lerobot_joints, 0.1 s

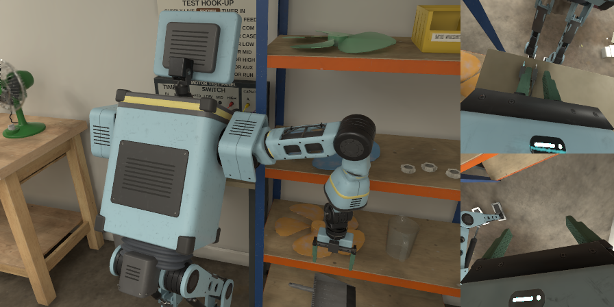R joints 50 115 -97 125 -126 19 -146, 103 -546 713, 0 -1 -100, 0 -100 1, 110. L joints 107 4 -88 76 120 -97 -100, 381 -51 878, -66 -7 -74, -10 99 0, 24. Torso joints 382. Base. Camera -914 -599 1611, 83 35 -44, 37 -93 -3
{"right_j1.pos": 50.4, "right_j2.pos": 115.3, "right_j3.pos": -97.1, "right_j4.pos": 124.9, "right_j5.pos": -125.7, "right_j6.pos": 18.9, "right_j7.pos": -146.4, "right_grip.pos": 100, "left_j1.pos": 107.3, "left_j2.pos": 4.1, "left_j3.pos": -87.8, "left_j4.pos": 76.2, "left_j5.pos": 119.6, "left_j6.pos": -97.1, "left_j7.pos": -99.8, "left_grip.pos": 22, "t1.pos": 381.5, "forward.pos": 0.0, "left.pos": 0.0, "turn_left.pos": 0.0}

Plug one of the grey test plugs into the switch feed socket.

{"right_j1.pos": 50.3, "right_j2.pos": 115.4, "right_j3.pos": -97.0, "right_j4.pos": 125.0, "right_j5.pos": -125.5, "right_j6.pos": 18.8, "right_j7.pos": -146.5, "right_grip.pos": 100, "left_j1.pos": 105.4, "left_j2.pos": 4.1, "left_j3.pos": -90.1, "left_j4.pos": 76.0, "left_j5.pos": 118.1, "left_j6.pos": -94.5, "left_j7.pos": -101.6, "left_grip.pos": 22, "t1.pos": 380.5, "forward.pos": 0.2, "left.pos": 0.0, "turn_left.pos": 0.0}
